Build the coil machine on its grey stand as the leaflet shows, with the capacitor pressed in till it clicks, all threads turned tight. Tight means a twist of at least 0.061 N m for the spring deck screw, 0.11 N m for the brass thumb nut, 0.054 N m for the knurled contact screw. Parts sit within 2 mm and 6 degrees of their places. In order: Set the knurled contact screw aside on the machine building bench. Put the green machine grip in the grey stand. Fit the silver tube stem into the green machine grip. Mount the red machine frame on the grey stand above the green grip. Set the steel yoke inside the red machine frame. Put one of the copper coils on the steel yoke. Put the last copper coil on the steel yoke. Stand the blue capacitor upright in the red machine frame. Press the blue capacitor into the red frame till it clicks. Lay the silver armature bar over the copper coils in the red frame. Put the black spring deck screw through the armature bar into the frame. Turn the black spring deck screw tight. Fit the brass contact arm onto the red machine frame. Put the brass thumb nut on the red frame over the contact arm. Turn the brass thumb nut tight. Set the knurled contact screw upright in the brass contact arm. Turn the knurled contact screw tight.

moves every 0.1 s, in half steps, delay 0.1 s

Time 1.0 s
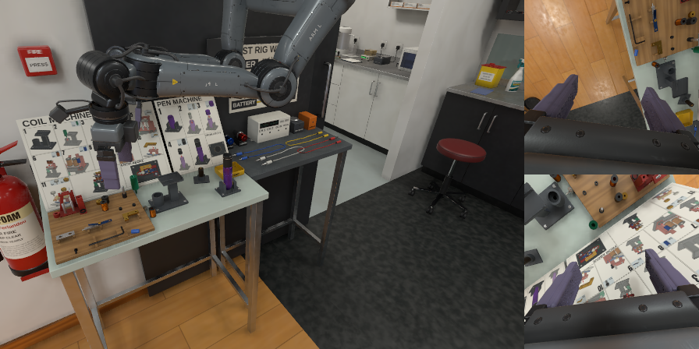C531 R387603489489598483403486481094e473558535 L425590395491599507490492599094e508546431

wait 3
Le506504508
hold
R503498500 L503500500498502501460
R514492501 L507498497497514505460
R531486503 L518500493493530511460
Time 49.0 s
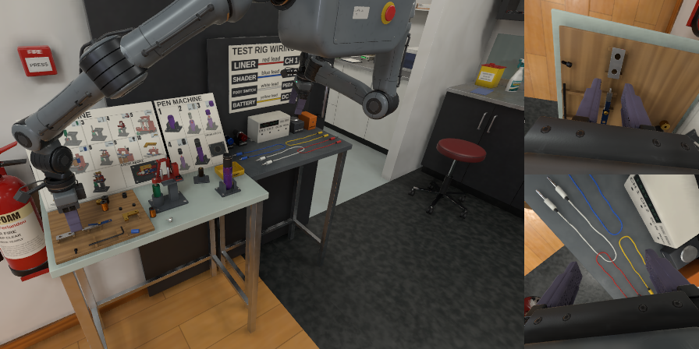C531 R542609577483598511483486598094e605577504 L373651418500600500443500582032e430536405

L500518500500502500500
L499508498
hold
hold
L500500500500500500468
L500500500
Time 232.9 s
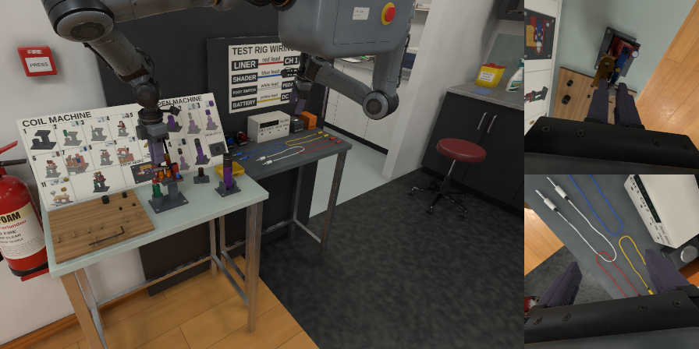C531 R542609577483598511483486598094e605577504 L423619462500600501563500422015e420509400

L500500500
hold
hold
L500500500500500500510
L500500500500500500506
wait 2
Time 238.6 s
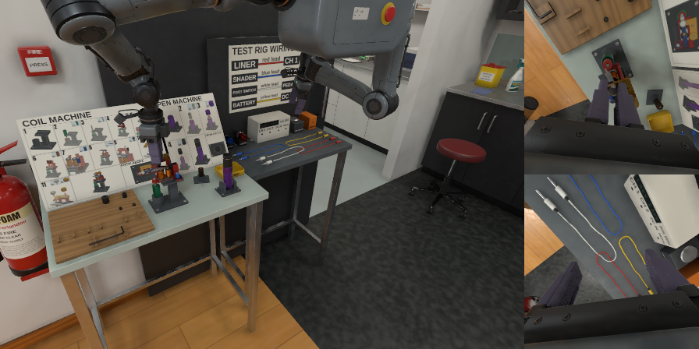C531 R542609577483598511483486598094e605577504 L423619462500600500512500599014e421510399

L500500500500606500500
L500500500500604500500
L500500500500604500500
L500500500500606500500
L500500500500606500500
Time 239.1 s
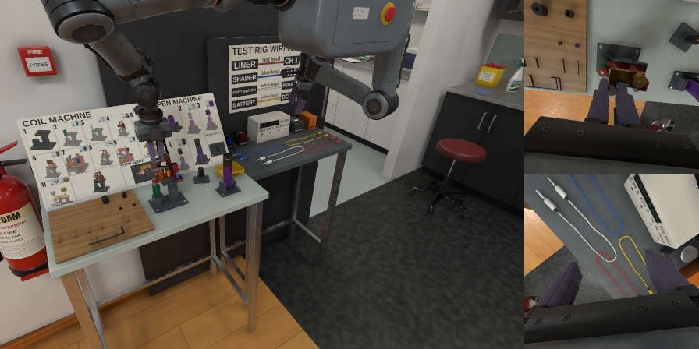C531 R542609577483598511483486598094e605577504 L423619462500600500591500542014e421510399

L501500502500604500500
L501500502500604500500
L501500502500606500500
L500500500500606500500
L500500500500606500500
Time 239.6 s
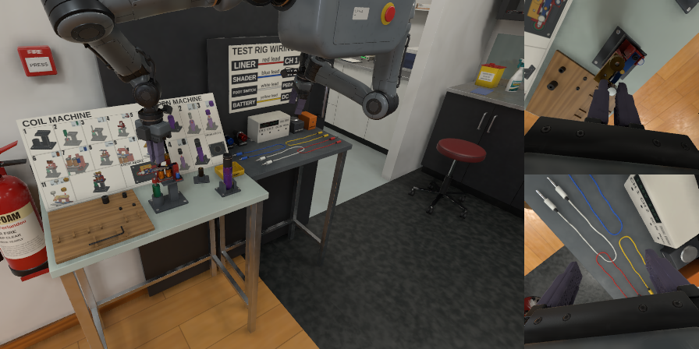C531 R542609577483598511483486598094e605577504 L423619462500600500583500445014e421509400

L500500500500580500500
L500500500500538500500
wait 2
L500500500500500500510
L500500500500500500507
hold
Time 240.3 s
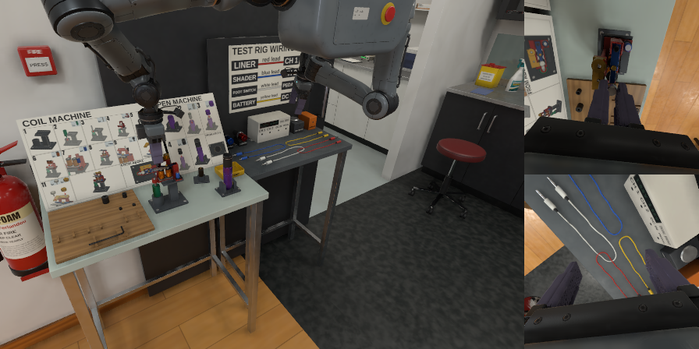C531 R542609577483598511483486598094e605577504 L423619462500600500549500413014e420509400

hold
hold
hold
L500500500500492500500
L500500500500456500500
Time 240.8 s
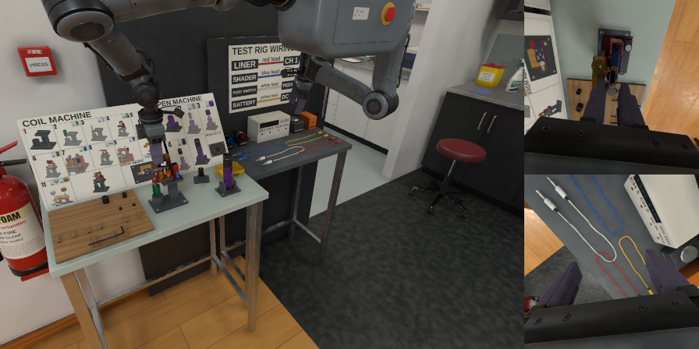C531 R542609577483598511483486598094e605577504 L423619462500600500550500413021e420509400

L500500500500418500500
L500500500500402500500
L500500500500398500500
L500500500500398500500
L500500500500398500500
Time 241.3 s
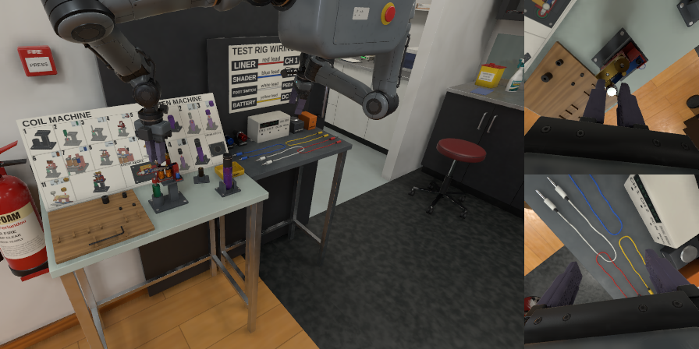C531 R542609577483598511483486598094e605577504 L423619462500600500597500477021e421509400

L500500500500400500500
L500500500500400500500
L500500500500398500500
L500500500500398500500
L500500500500398500500
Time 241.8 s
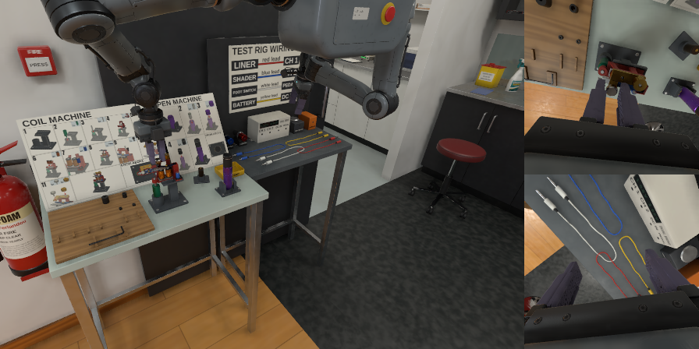C531 R542609577483598511483486598094e605577504 L423619462500600500573500568021e421510399

L500500500500398500500
L500500500500400500500
L500500500500400500500
L500500500500398500500
L500500500500398500500
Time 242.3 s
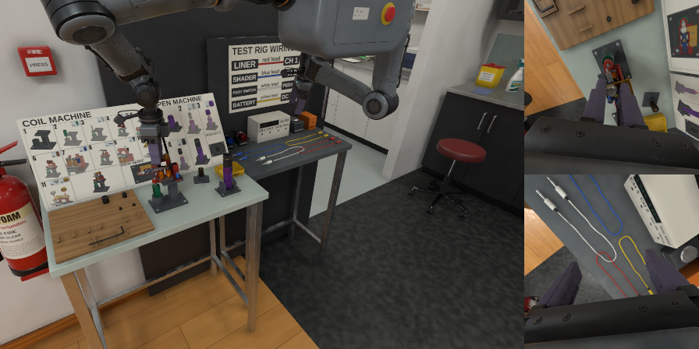C531 R542609577483598511483486598094e605577504 L423619462500600500484500599021e421510399

L500500500500400500500
L500500500500400500500
L500500500500398500500
L500500500500398500500
L502500499499400498500
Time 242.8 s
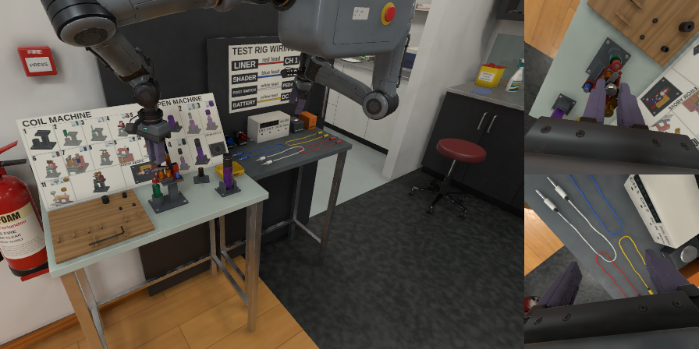C531 R542609577483598511483486598094e605577504 L423619462500600500409500542021e421511399

L500500500500400500500
L498500501500398500500
L500500500500406500479
L500500500500442500500
L500500500500480500500
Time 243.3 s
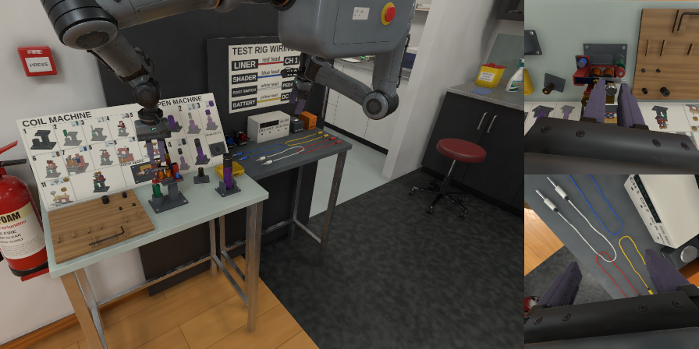C531 R542609577483598511483486598094e605577504 L423619462500600500411500454021e422512398

L500500500
hold
hold
L500500500500508500500
L500500500500546500500
L500500500500586500500
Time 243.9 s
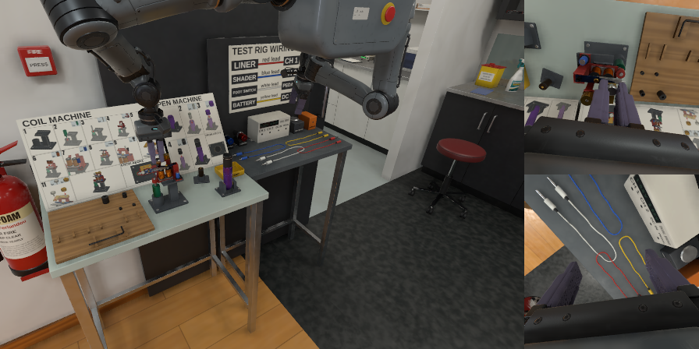C531 R542609577483598511483486598094e605577504 L423619462500600500412500453014e422512398

L500500500500602500500
L500500500500606500500
L500500500500606500500
L500500500500606500500
L500500500500606500500
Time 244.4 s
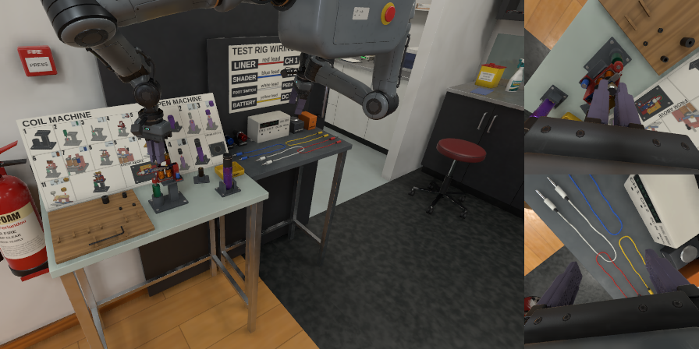C531 R542609577483598511483486598094e605577504 L423619462500600500415500552014e421511399

L500500500500606500500
L500500500500606500500
L500500500500604500500
L500500500500606500500
L500500500500606500500
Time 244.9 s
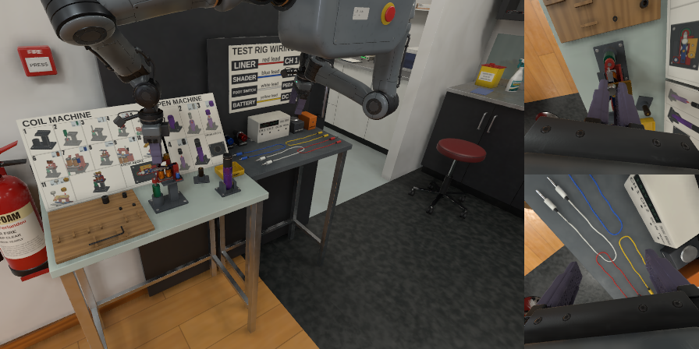C531 R542609577483598511483486598094e605577504 L423619462500600500490500599014e421510399

L498500501500606500500
L498500501500606500500
L500500500500606500500
L500500500500606500500
L500500500500606500500
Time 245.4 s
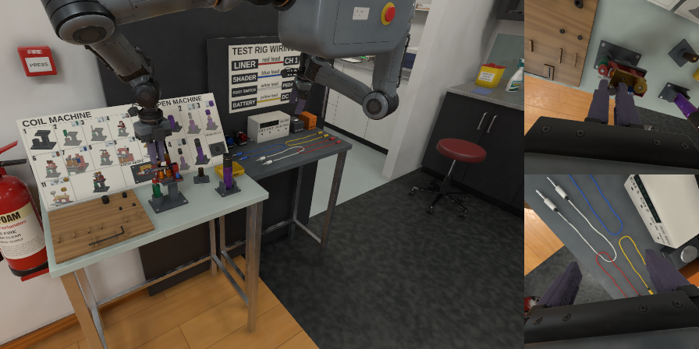C531 R542609577483598511483486598094e605577504 L423619462500600500580500560014e421510400

L500500500500606500500
L500500500500606500500
L500500500500598500500
L500500500500560500500
L500500500500522500500
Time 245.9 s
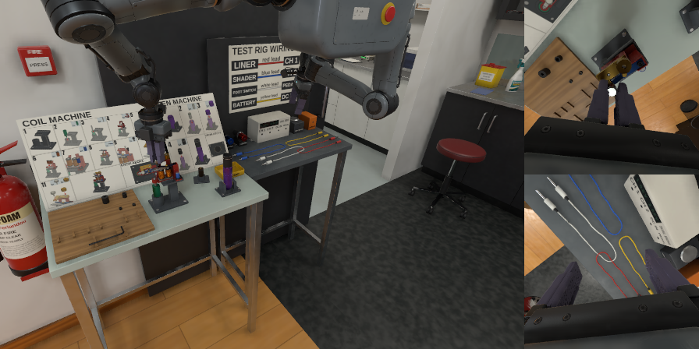C531 R542609577483598511483486598094e605577504 L423619462500600500594500466014e421510400

hold
hold
L500500500500500500510
L500500500500500500506
hold
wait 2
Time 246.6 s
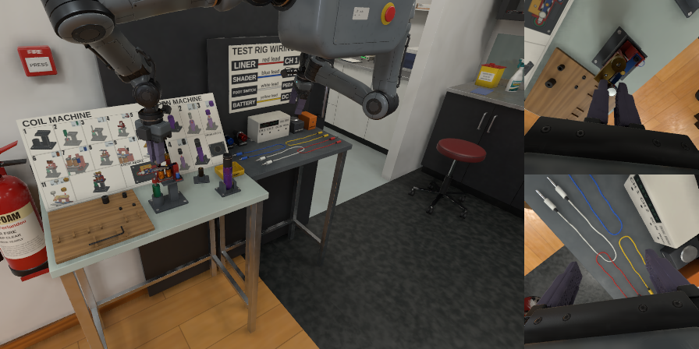C531 R542609577483598511483486598094e605577504 L423619462500600500591500458014e421510400

hold
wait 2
L500490500
L500478500
L502462496
L505450491500500500520
